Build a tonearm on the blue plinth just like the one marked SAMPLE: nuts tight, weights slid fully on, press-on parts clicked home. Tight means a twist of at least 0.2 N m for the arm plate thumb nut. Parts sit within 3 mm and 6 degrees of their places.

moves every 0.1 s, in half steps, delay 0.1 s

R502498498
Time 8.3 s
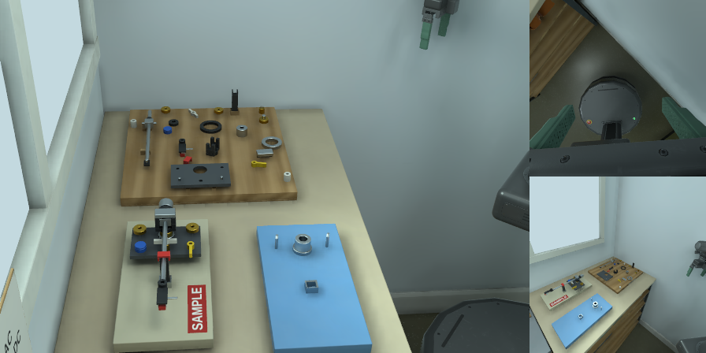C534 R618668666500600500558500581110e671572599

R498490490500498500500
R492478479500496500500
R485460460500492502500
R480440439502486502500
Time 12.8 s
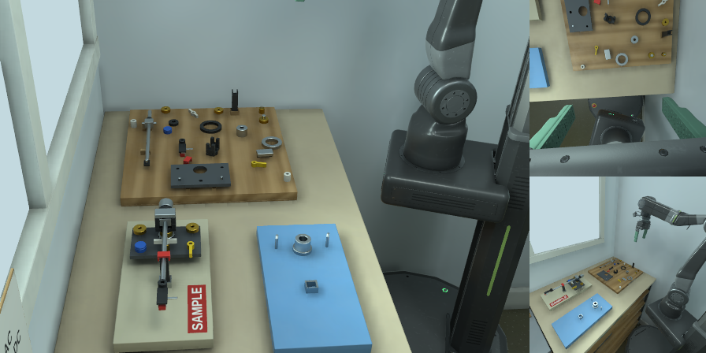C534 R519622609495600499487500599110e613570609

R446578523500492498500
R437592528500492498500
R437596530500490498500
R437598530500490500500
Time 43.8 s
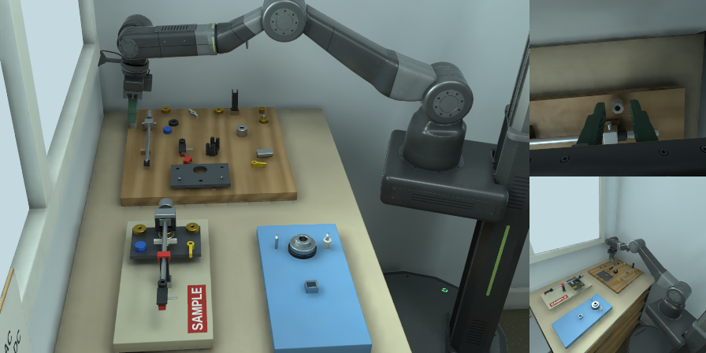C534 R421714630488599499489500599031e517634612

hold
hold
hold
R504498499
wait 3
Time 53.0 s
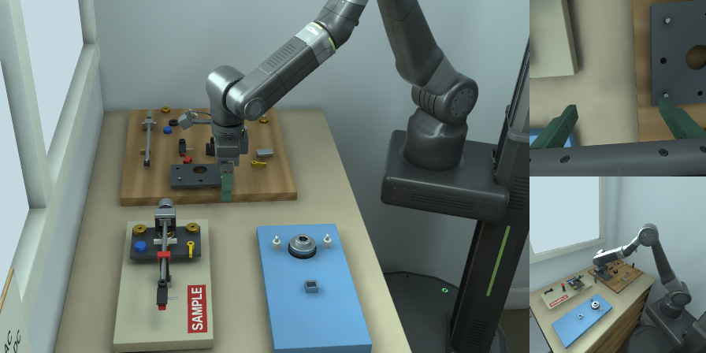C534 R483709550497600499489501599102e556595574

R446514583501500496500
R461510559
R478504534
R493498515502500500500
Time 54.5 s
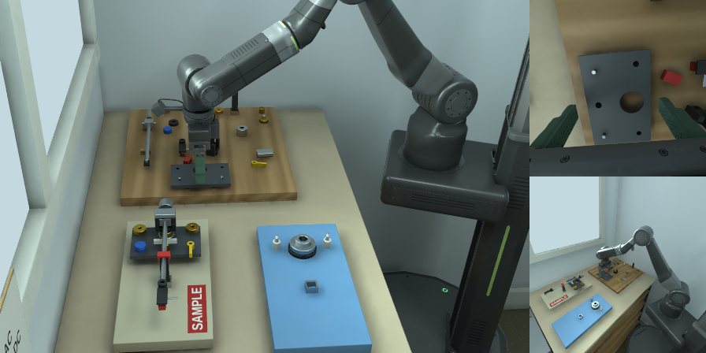C534 R470712569500600500489500599102e545601581

R504524503
R502518502
R502508502
hold
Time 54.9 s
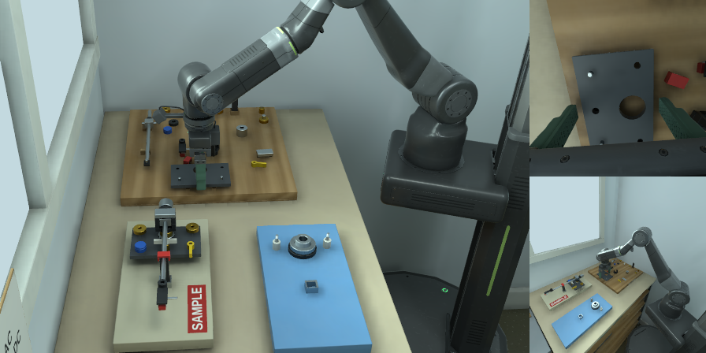C534 R470717570500600500489500599102e543603581

hold
R502498500500500500460
R502498500500500500460
R502498500500500500460
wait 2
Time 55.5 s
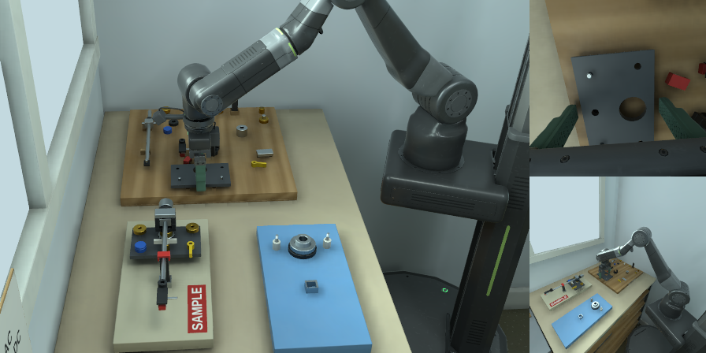C534 R470718570500600500489500599097e543603581

R502498502500500502460
R502498502500500500490
R502498500500500500490
R502498500500500500490
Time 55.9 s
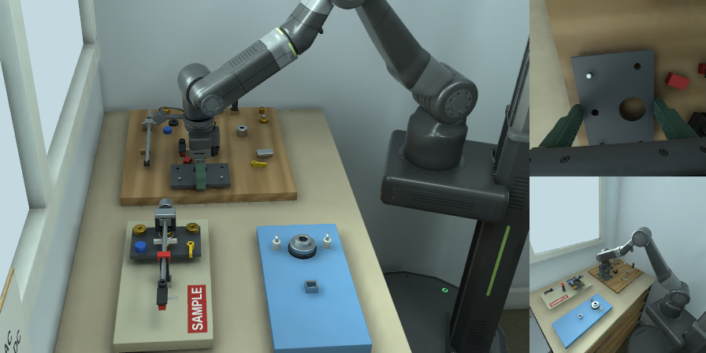C534 R470718570500600500489500599087e543603581

hold
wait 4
R507478497
R515460487
R537458461
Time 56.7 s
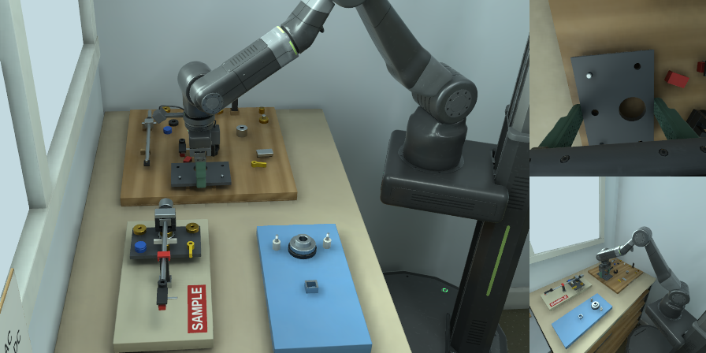C534 R471714568500600500489500599087e545600581

R559470435
R575480416
R583484407
R588486404498502500500
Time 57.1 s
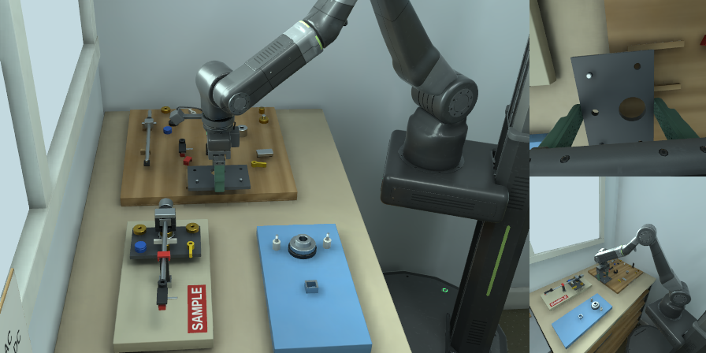C534 R484710554500600501489499599087e553596576

R586484402
R586484402
R588486402
R586486404
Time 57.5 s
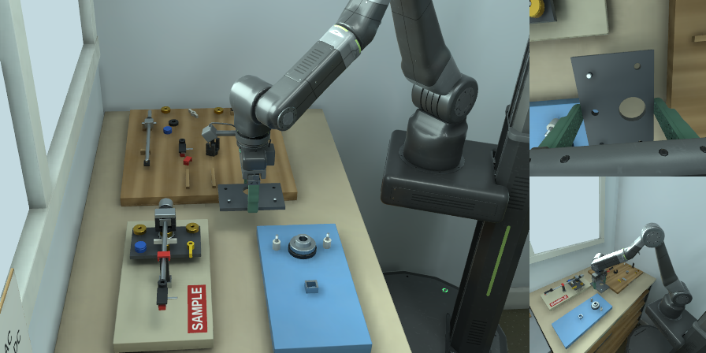C534 R504706529500600500490500600087e568591566

R586484404
R583486407
R577488414500502500500
R559490435
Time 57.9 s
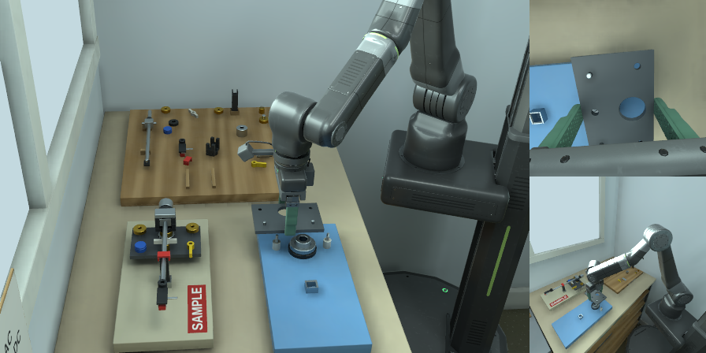C534 R522704509500600500491500600087e578590558

R538492457
R516496481
R505498497
hold
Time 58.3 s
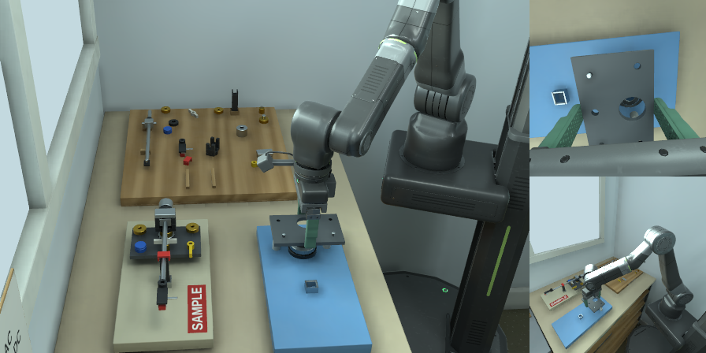C534 R527703503500600500491500600087e581591556

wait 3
R500498502
hold
R500498502
hold
hold
R500516502
R500530502
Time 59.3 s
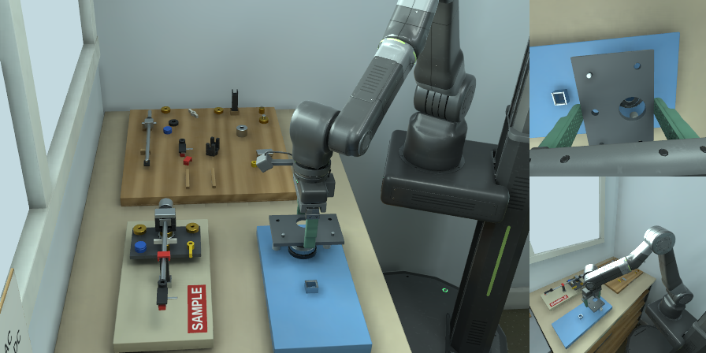C534 R527703503500600500491500600087e581591556

R502532500
R502522502
R502518502
R502518502
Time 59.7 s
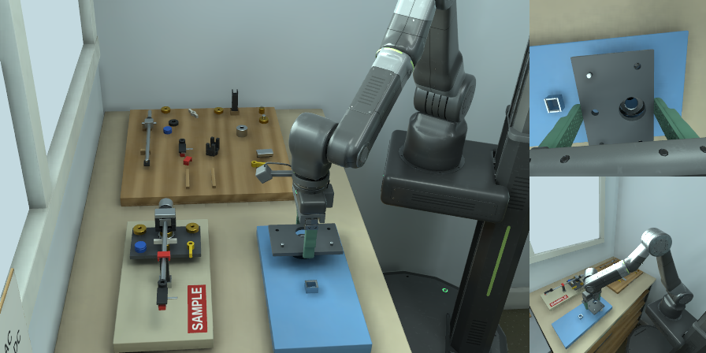C534 R527710503500600500491500600087e579593553

R502518500
R500516500
R502510502
R502502502
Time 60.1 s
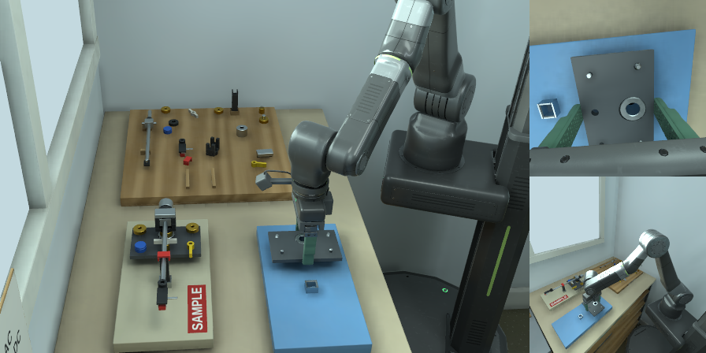C534 R527714503500600500491500600087e578595551

hold
hold
R500500502500500500511
hold
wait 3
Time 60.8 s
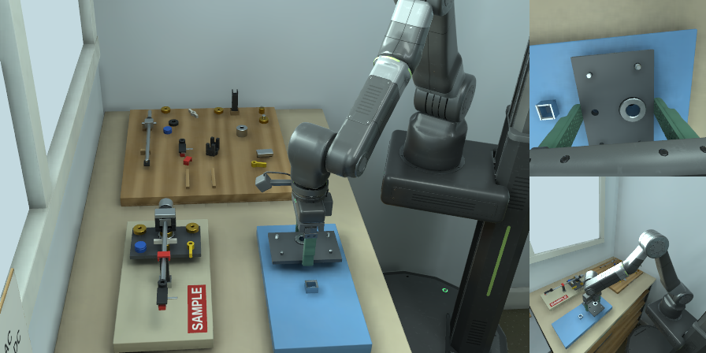C534 R527714503500600500491500600087e578595551

hold
R502486502
R502466502
R496450511
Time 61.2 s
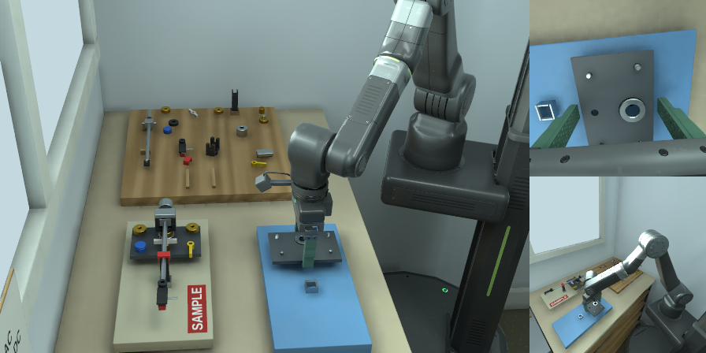C534 R527712503500600500491500600098e579594553

R484444527500504500500
R468456555500512502460
R452478582500518502460
R440496602500520502460
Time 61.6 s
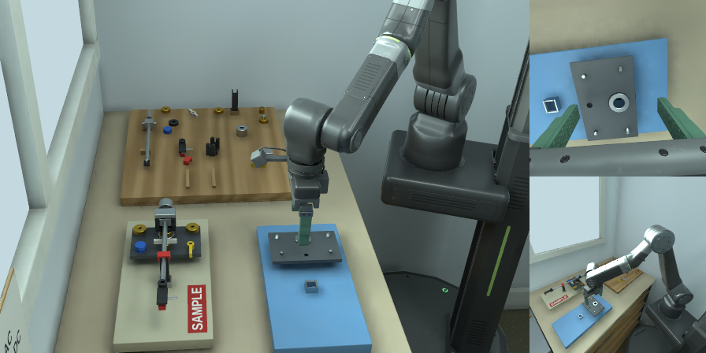C534 R523703509500600500495500600098e579589559

R436504611500520502500
R435506613502522502500
R436506611501522504463
R436506611501522504500
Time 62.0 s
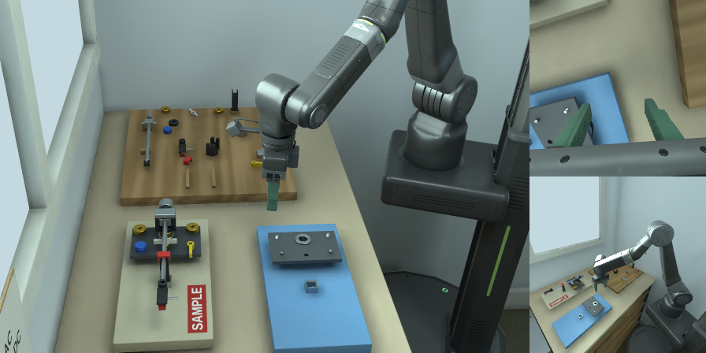C534 R510703532499600500511500599058e573587569

R436506611501522504500
R436506611502522502500
R436506611502522502500
R436506611503522505500
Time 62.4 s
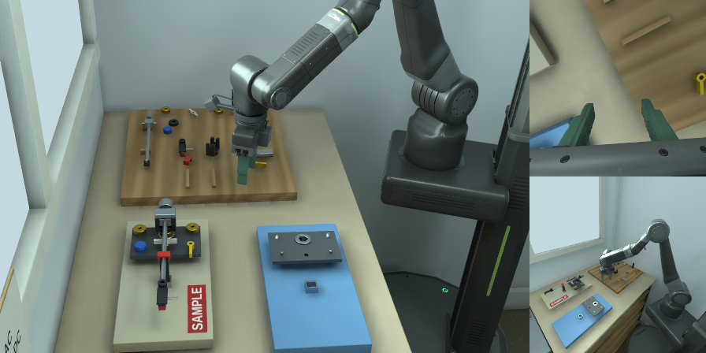C534 R495705556497600500527501596058e565587578

R436504611503522505500
R436504611502522502500
R436506611502522502500
R436506611503522505500
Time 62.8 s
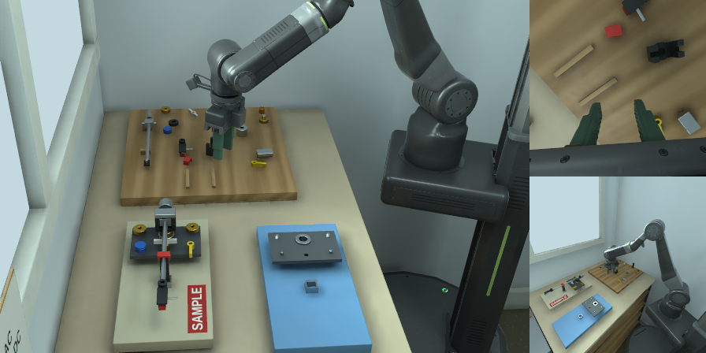C534 R479706583495600502545500589040e553591590

R438504612503522505500
R438504612502522502500
R436504611502522502500
R436506611504522503500
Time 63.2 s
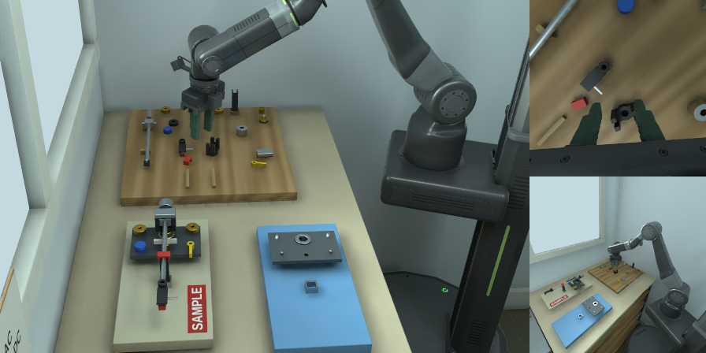C534 R467708604494600504557500582040e546596598

R438506610504522503500
R438506610503522505500
R438504612503522505500
R441506606502522502500
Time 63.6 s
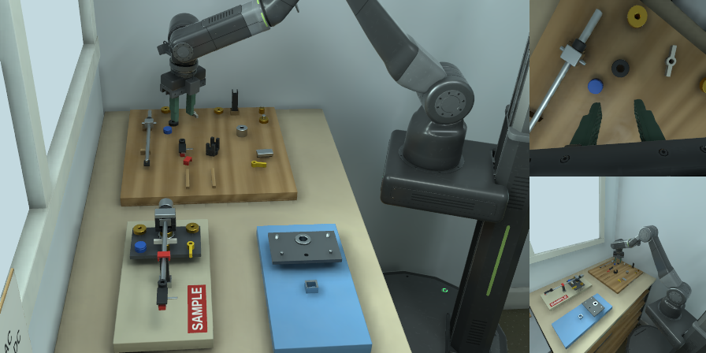C534 R451710632493599507572500570040e533608611

R445508595502520502500
R458516571504514503500
R479524541
R493524515502502500500
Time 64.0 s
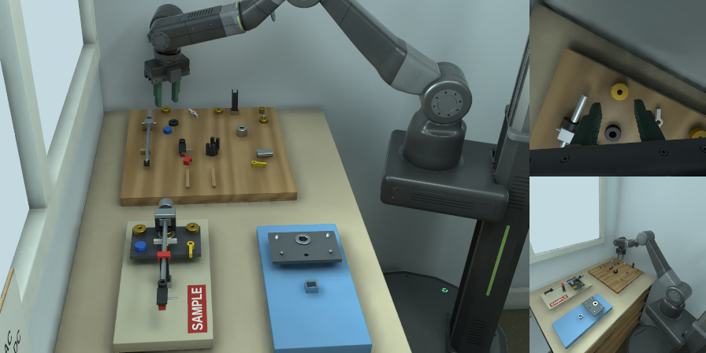C534 R441712649493599509580500560040e526617618

R499510504500502500500
R502502500
hold
hold
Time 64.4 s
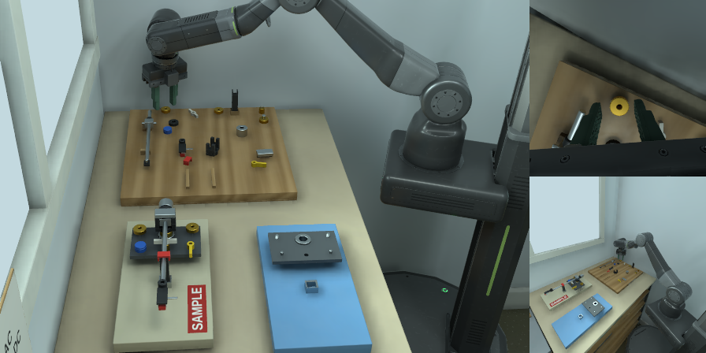C534 R440715651493599510580500559040e525620619

hold
hold
R503498496
hold
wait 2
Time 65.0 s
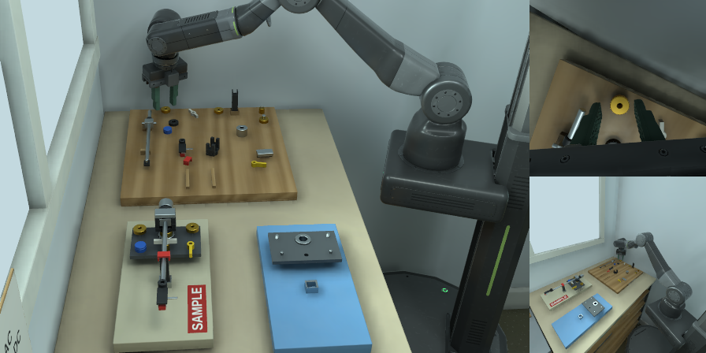C534 R440715650493599510580500559040e525620619

R504506503
R505516503
R505518503
R504512501
R502506500
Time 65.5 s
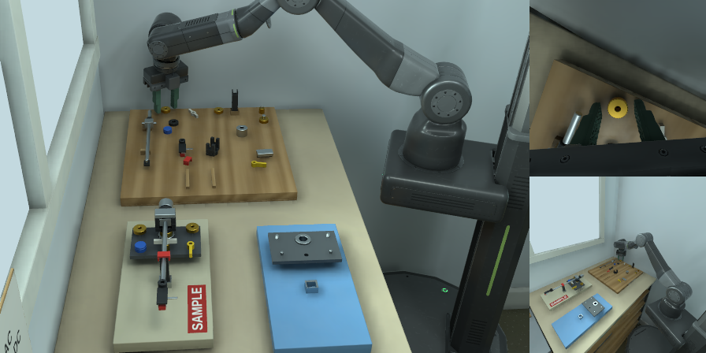C534 R440718651493599510580500559040e524620620

hold
hold
R500496500500500502460
hold
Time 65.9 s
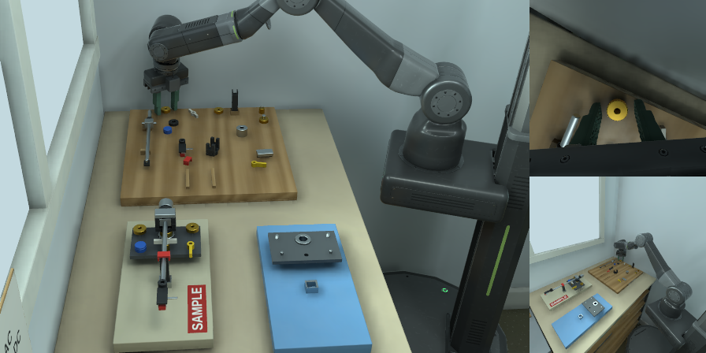C534 R440719651493599510580500559040e524621620

hold
hold
hold
hold
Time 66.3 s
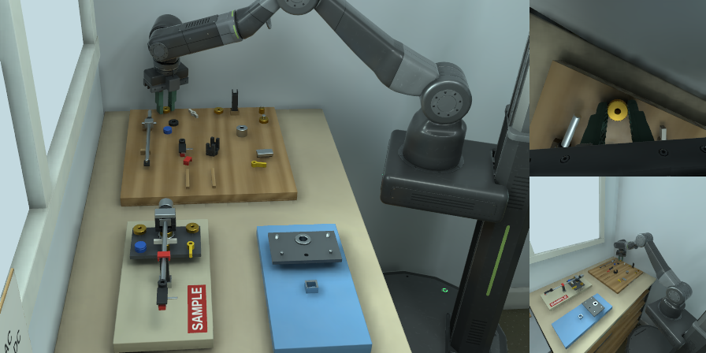C534 R440719651493599509580500559024e524621620

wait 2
R505476497
R511456488500498500500
R528450463500490500500
R548458437500482500500
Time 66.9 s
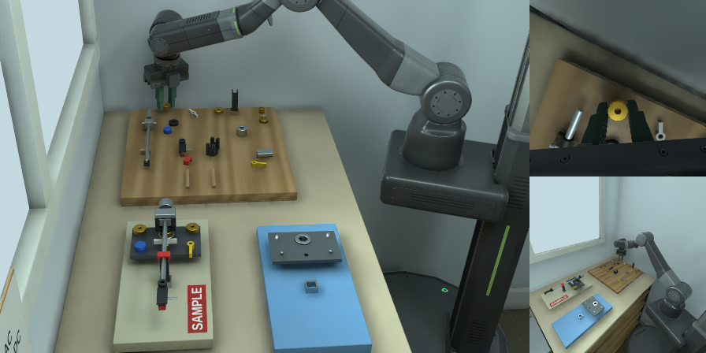C534 R441714650492599509580500560024e526618619

R563472413500476500500
R572486399500474498500
R576494393500472498500
R578494394500472500500
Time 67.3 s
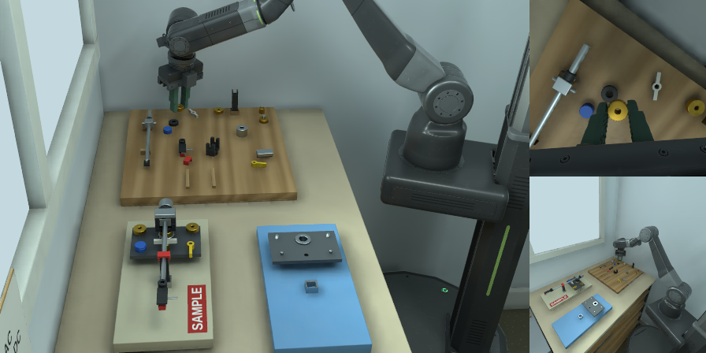C534 R453708632491599508569500572024e537604610

R578492394498472500500
R578492394498472500500
R578494394500472500500
R577494396500472500500
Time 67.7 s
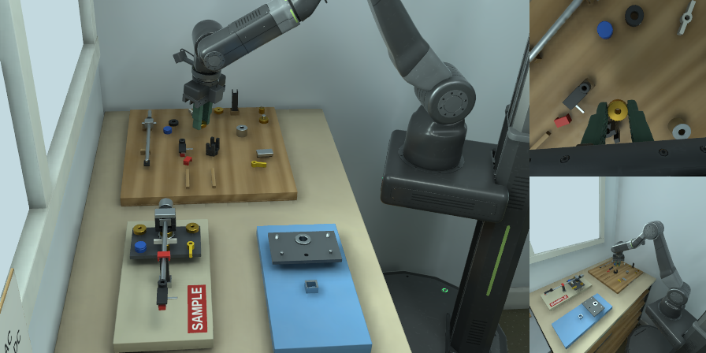C534 R469707609489599506552500585024e549593599

R577492396498472498500
R577492396498472498500
R578494394498472500500
R578492394498472500500
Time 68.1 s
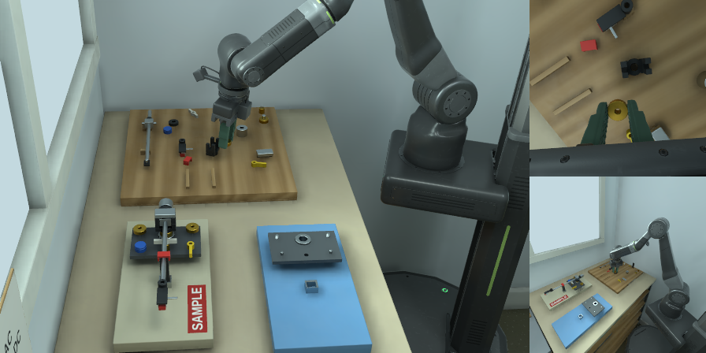C534 R486706586489599504533500594024e561586590

R578492394500472500500
R578494394500472500500
R578494394498472500500
R577492396498472498500
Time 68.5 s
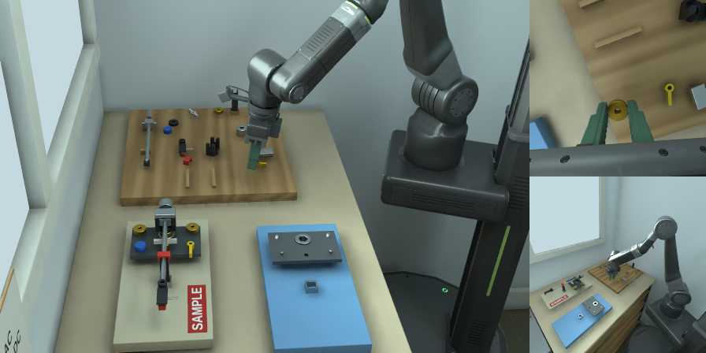C534 R502705562487599502512499599024e573582582

R575492395498472498500
R578494394498472500500
R578494394498472500500
R575494395498472500500
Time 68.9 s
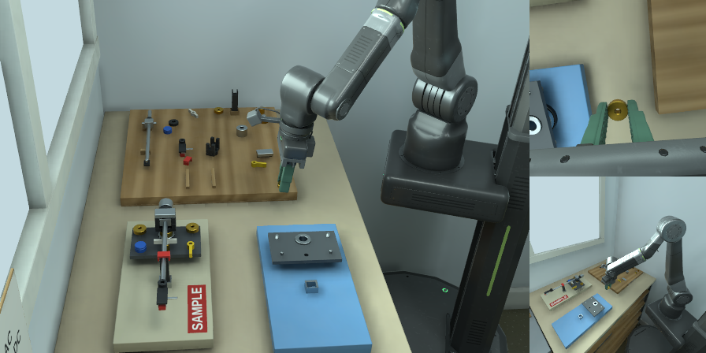C534 R519704539488599499491500600024e582581574

R572494399498472498500
R567494404498474498500
R552494427498482500500
R534496454500488500500
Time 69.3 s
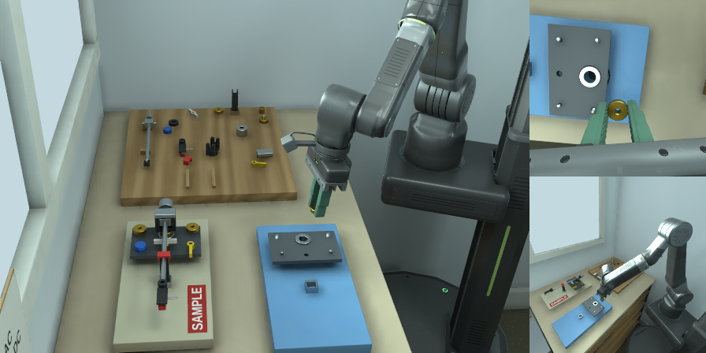C534 R535703517488599496470500596024e590582567

R515498479
hold
R498498500498500500500
hold
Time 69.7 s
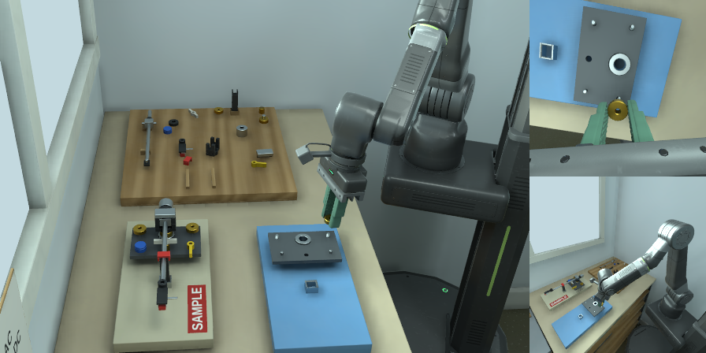C534 R539703510489599496465500594024e592583564

R500502502
R500516502
R500528502
R500530502
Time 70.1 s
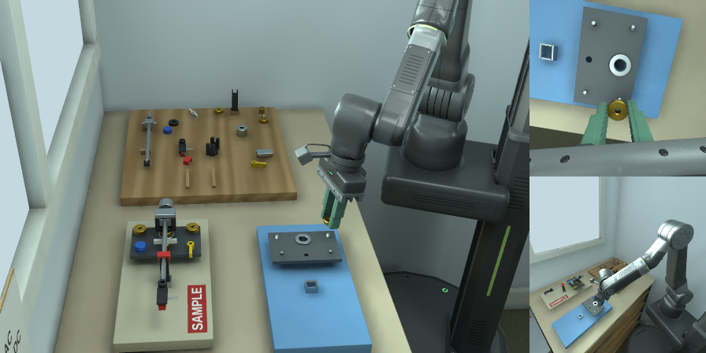C534 R539704510489599495465500594024e591583563

R500522502
R501516504
R502512502
hold
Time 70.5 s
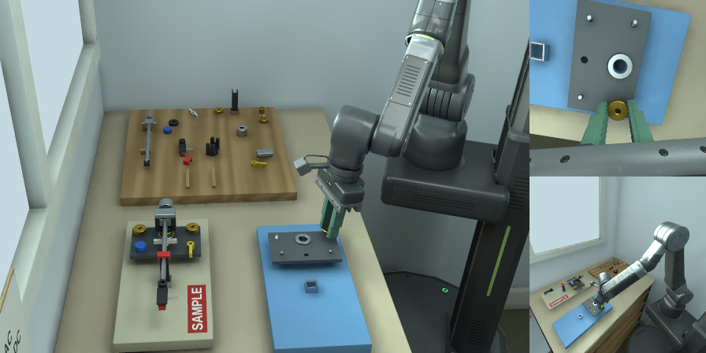C534 R539709510489599496465500594024e589585560

hold
hold
R500500500498500500512
hold
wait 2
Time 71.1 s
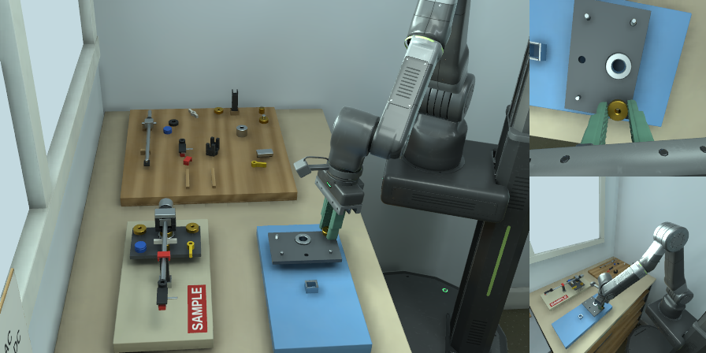C534 R539710510488599496465500594024e589585560

R502500500
R502498502500500500500
R502498502500500498500
R500498500501500494500
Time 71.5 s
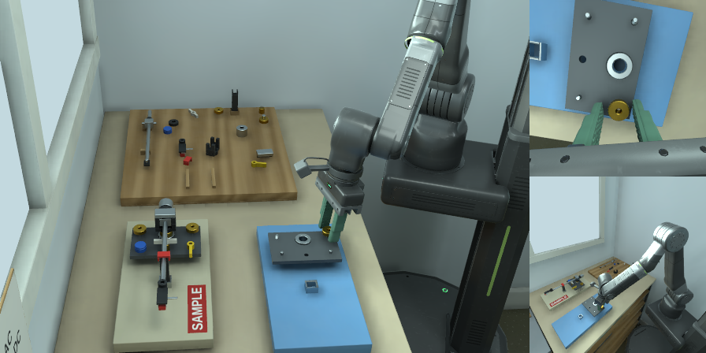C534 R539710510489599496465500594036e589585560

R500500502504500491500
R502502502505500487500
R502500502505500487500
R502500502504500491500
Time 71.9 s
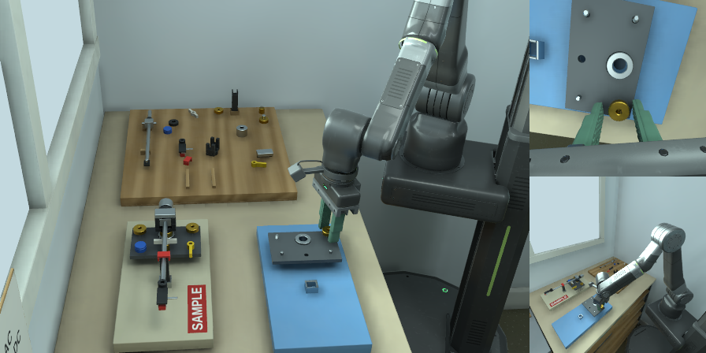C534 R539711510497600498465500594036e587587559

R502498502503500495500
hold
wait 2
R500500500500500500464
hold
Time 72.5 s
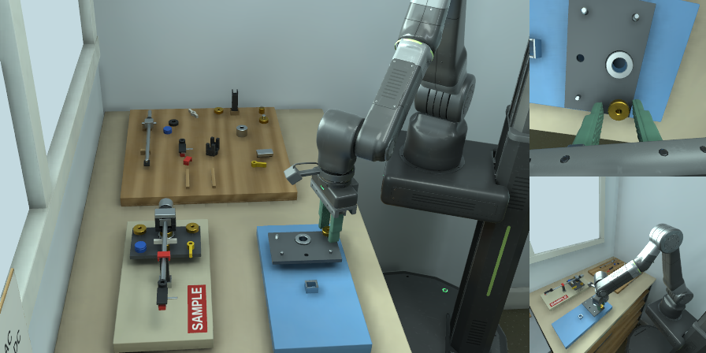C534 R539711510500600500465500594036e586587558

hold
hold
hold
hold
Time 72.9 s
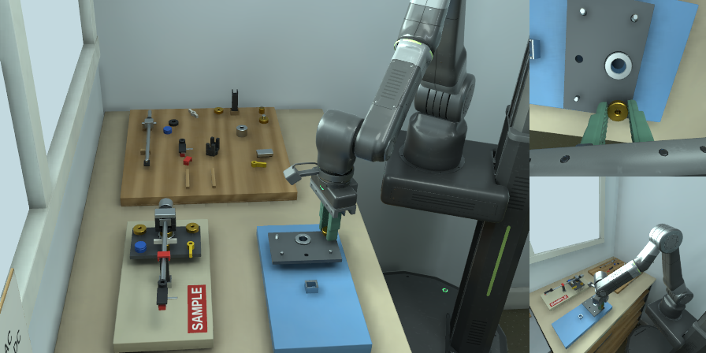C534 R539711510500600501465499594024e586588558

hold
hold
R502500500498548500500
R502500500498598502500
R502500500500616502500
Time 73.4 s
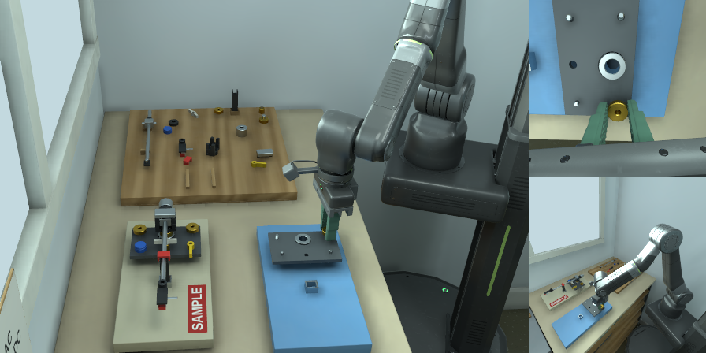C534 R539711511500600500500500600024e586588558

R502500498498618500500
R502500498498618500500
R500500498500618502500
R500500498500618502500
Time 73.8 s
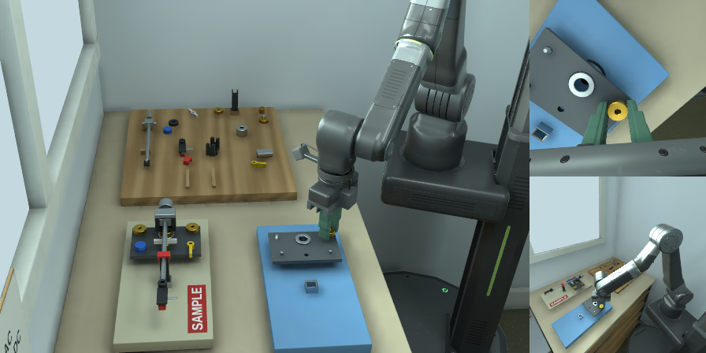C534 R539711510500600500569500572023e586588558

R500500498498620502500
R500500500498620502500
R500502500500610502500
R500502500500570500500
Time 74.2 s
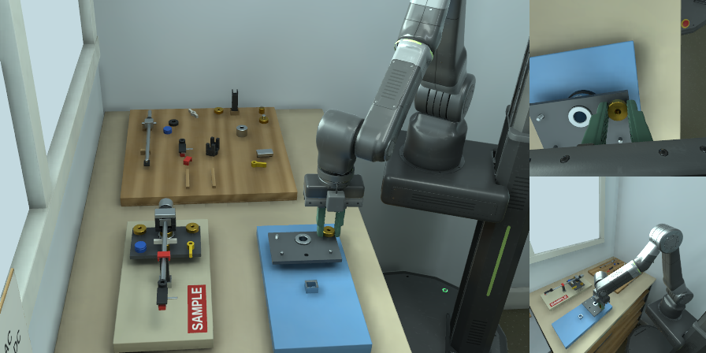C534 R539711510500600500600500493023e586588558

hold
hold
hold
R500500498498500502511
hold
